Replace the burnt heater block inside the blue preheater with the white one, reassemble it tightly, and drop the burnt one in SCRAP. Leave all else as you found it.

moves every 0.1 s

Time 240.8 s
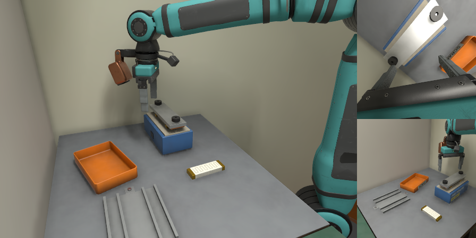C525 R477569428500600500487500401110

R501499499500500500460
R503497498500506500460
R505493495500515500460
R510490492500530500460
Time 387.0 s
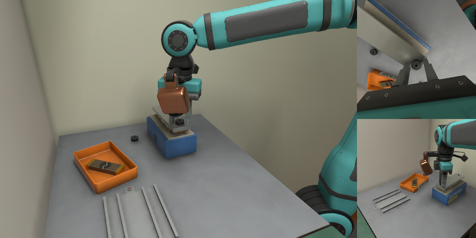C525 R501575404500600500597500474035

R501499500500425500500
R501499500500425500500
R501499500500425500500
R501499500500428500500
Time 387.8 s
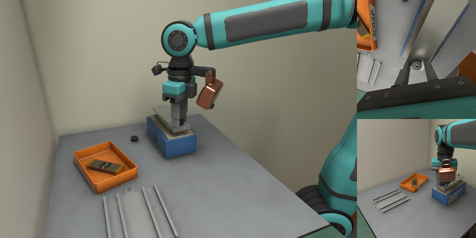C525 R501575404500600500545500590035

hold
hold
hold
R501499499500503500485
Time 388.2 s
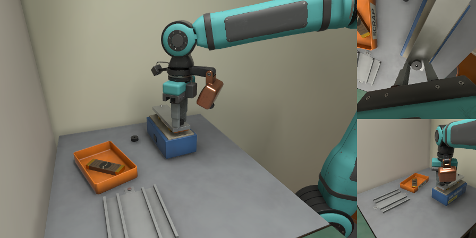C525 R501575404500600500543500590035

R502499499500510500500
R501499499500528500500
R501499499500548500500
R501499499500564500500
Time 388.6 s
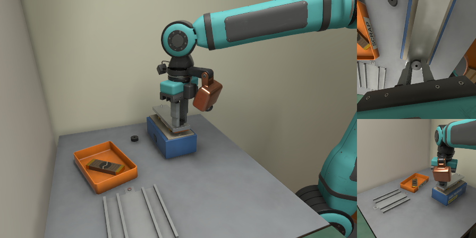C525 R501575404500600500563500578025

R501499499500572500495
R501499499500575500500
R501499499500576500500
R500499500500576500500
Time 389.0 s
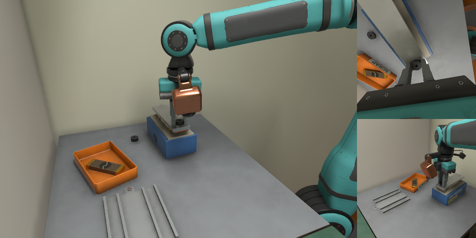C525 R501575404500600500599500511024

R500499500499576500500
R500499500500576500500
R500499500500575500500
R500499500500575500500
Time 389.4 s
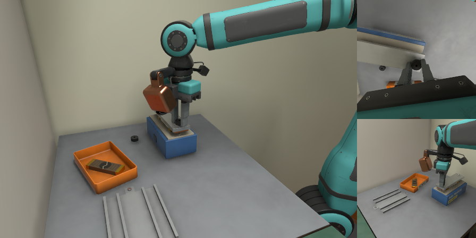C525 R501575404500600500569500427024

R500499500500575501500
R500499500500576501500
R500499500500576501500
R500499501500575501500
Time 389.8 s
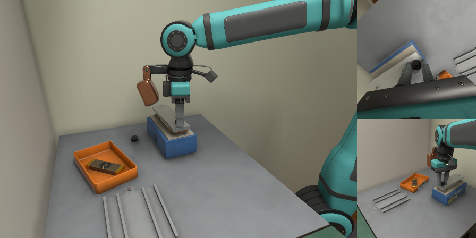C525 R501575404500600500504500400024

R501499501500575501500
R501499501500575501500
R501499501500576500500
R501499501500576500500
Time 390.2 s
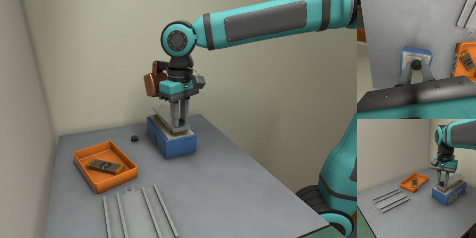C525 R501575404500600500423500436024

R501499501500576500500
R501499501500575500500
R501499501500575500500
R502499500500575500500
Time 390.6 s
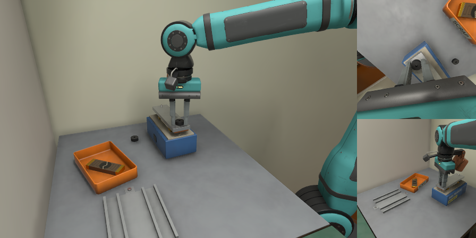C525 R501575404500600500401500512024

R502499500500575500500
R502499500500575500500
R502499500500575500500
R502499500500576500500
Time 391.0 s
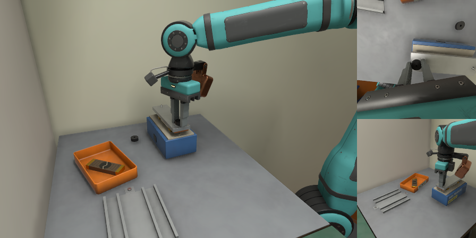C525 R501575404500600500440500580024

R502499500500572500500
R502499500500553500500
R502499500500531500500
hold
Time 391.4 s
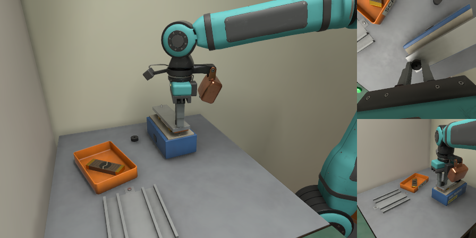C525 R501575404500600500492500600024

hold
hold
hold
R501499500
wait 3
R501499500500500500519
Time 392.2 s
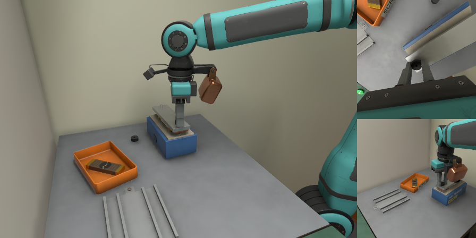C525 R501575404500600500494500600024

hold
hold
hold
hold
R500492500500497500500
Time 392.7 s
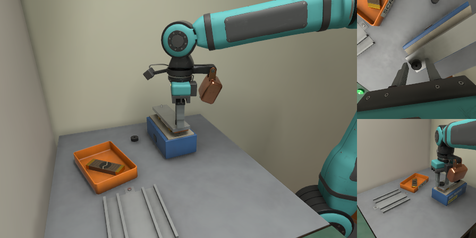C525 R501575404500600500494500600043

R499483501500494500500
R490475506500481500500
R478472512500467500500
R467475518500451500500
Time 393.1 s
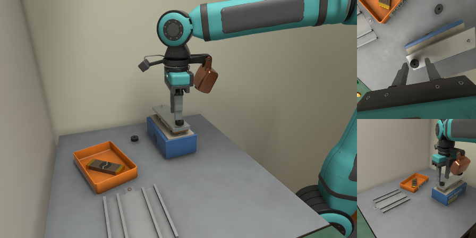C525 R497568406500600500472500596043

R461481521500440500500
R461487521501433500500
R461493520501429501500
R463498519501428501500
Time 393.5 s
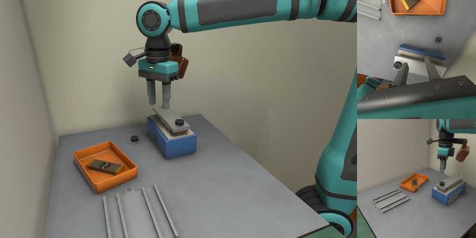C525 R485564412500600500416500554043

R465503519500428501500
R467508518500428500500
R469513517500428500500
R471519515500428500500
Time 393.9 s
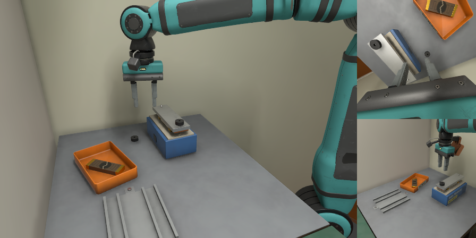C525 R474567418501600500402501479043

R473523514500428501500
R477529512500429501500
R480535511500429501500
R484541509500430501500
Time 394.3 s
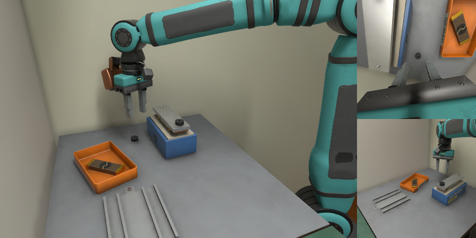C525 R466577422500600500445500417043

R488545507500433501500
R492544504500443501500
R496539502500455500500
R498527501500471500500
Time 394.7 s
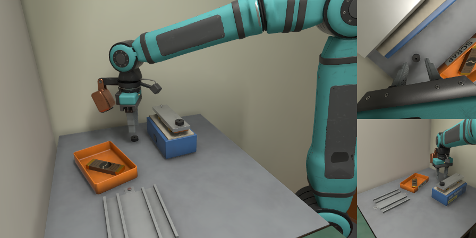C525 R464590424500600500502500400043

hold
R501505500
hold
hold
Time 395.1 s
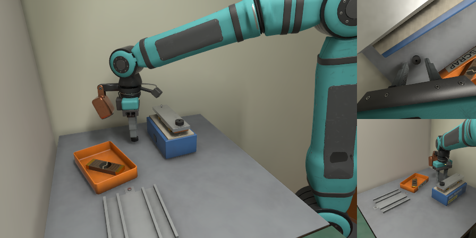C525 R464593424500600500511500401043

hold
R500507500
R500515500
R500520500
R501519500
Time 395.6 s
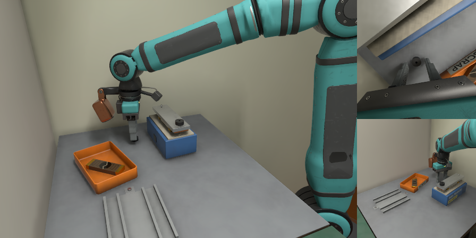C525 R463597424501600500511500401043

R501512500
R501506500
hold
hold
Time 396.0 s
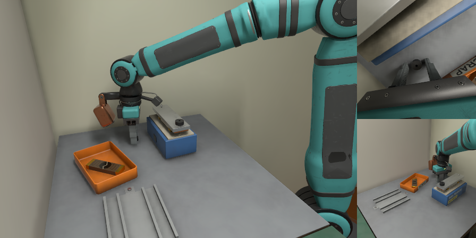C525 R463600424500600500511500401043

hold
R501499500500500501476
hold
hold
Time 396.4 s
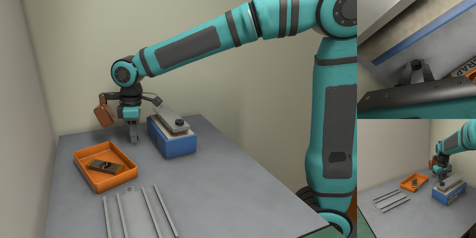C525 R463600424500600500511500401025

hold
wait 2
R501488500500493500500
R501476500500485500500
R502462500500469500500
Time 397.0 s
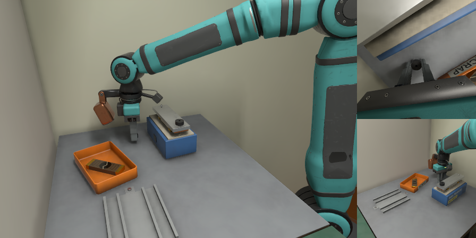C525 R463598424500600500516500401025

R504455501500455500500
R506452503500443500500
R508454505500436500500
R510457506500433500500
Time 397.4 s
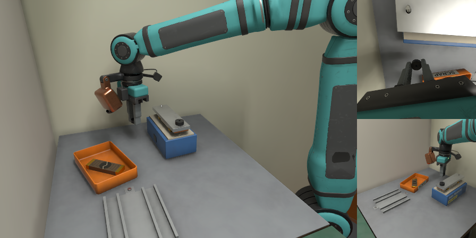C525 R465582425500600500572500430025

R513460508500431500500
R517463510500431500500
R520467513501430500500
R525472516501431500500
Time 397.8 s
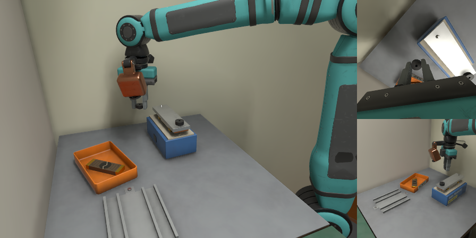C525 R469572428500600499599500488025

R530478519501431500500
R535488522500433499500
R537497524500437499500
R533506522500448499500
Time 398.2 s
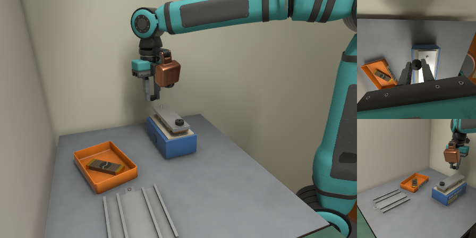C525 R480568435500600499577501564025

R527512517501460500500
R517511510501476500500
hold
R504502502500495500500
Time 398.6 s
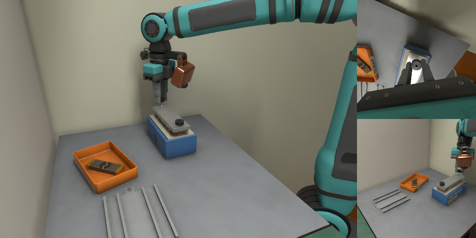C525 R486571439500600500557500582025

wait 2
R501499499
hold
R501503499
R501506499
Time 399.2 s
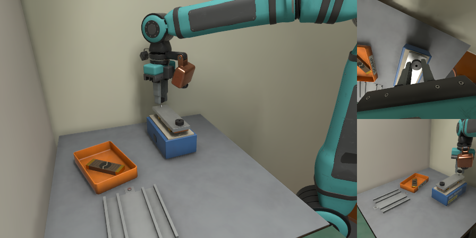C525 R486571439500600500556500583025

R500509499
R500510499
hold
hold
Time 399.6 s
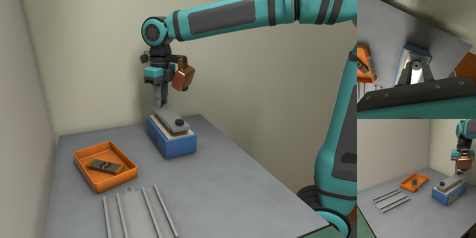C525 R486574439500600499556500583025

R500504500
hold
hold
hold
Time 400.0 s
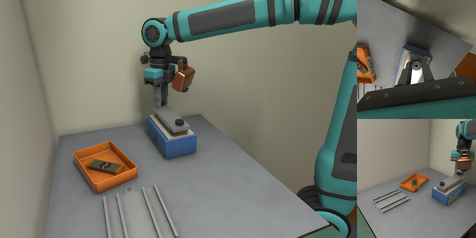C525 R486574439501600499556500583025

R501501499
hold
hold
R501499499501522500500
R501499499501543501500
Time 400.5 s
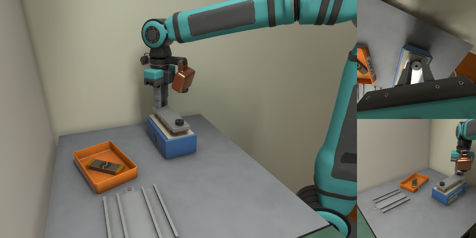C525 R486575439501600500559500581025

R500499499501561501500
R500499499500568501500
R501499499500571500500
R501499499500572500500
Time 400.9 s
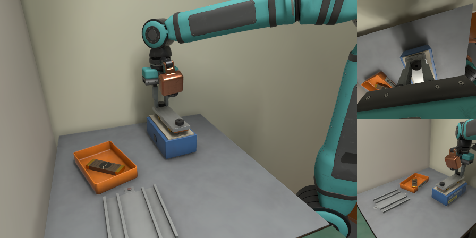C525 R486575438500600500597500525025

R501499499500572500500
R500499499500571500500
R500499499500571500500
R501499499500571500500
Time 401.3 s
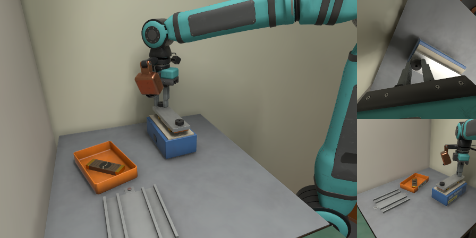C525 R486575438500600500587500450025

R501499499500572500500
R501499499500572500500
R501499499500572500500
R501499499500571500500
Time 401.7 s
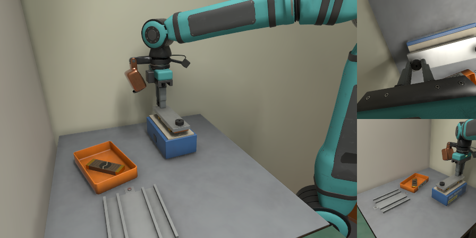C525 R486575439500600500527500404025

R501499499500571500500
R501499499500568500500
R501499499500550500500
R501499499500529500500
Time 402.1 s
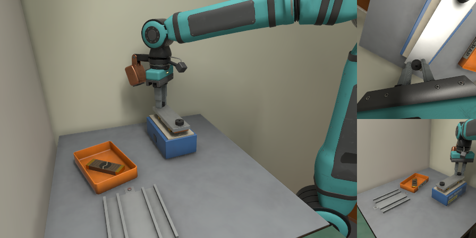C525 R486575439500600500456500410025

hold
hold
hold
hold
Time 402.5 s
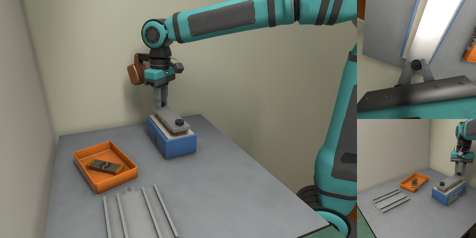C525 R486575439500600500447500415025

R501499499500497500511
R501499499500491500500
R501498499500474501500
R501498499500455501500
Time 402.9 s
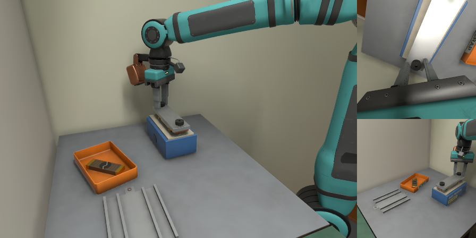C525 R486575438500600500452500412036

R501498499500440500500
R501499499500433500500
R501499500500431500500
R501499500500430500500
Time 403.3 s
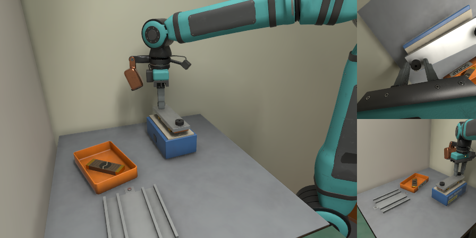C525 R486575438500600500520500402036

R501499500500430500500
R501499500500430500500
R501499499500430500500
R501498499500429500500
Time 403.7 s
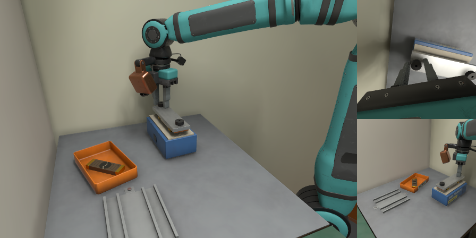C525 R486575438500600500582500443036

R501498499500429500500
R501498500500429500500
R501499500500430500500
R501499500500430500500
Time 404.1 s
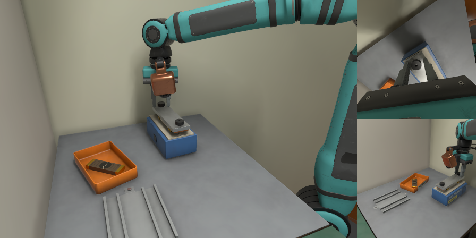C525 R486575438500600500600500507036

R501499499500430500500
R501499499500433500500
R501499499500451500500
R501499500501472500500
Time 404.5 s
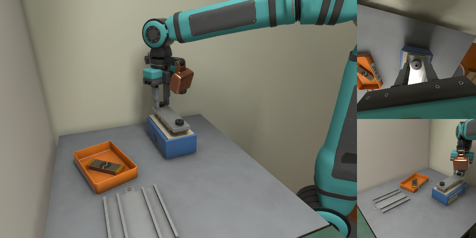C525 R486575438500600500564500577036

hold
hold
R500499499500499500500
hold
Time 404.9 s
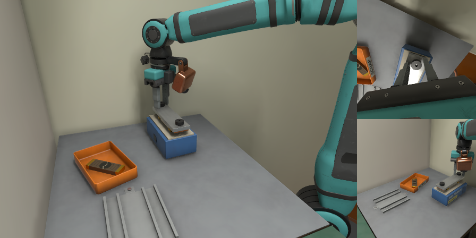C525 R486575438500600500556500583036

hold
R501498500500503500485
R501498500500509500500
R501498499500527500500
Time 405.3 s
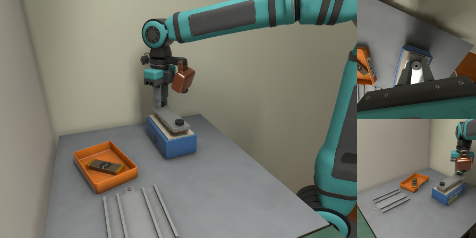C525 R486575438500600500557500582025

R501498499500545500500
R500498499500560500495
R500498499500567500500
R500498499500569500500
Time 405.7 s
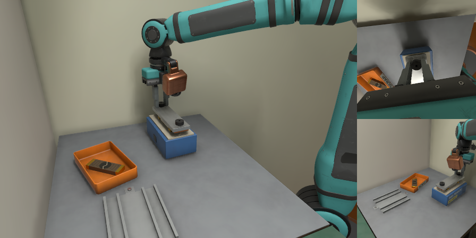C525 R486575438500600500592500539025

R500498499500570500500
R500498500500570500500
R500498500500570500500
R500498500500570500500
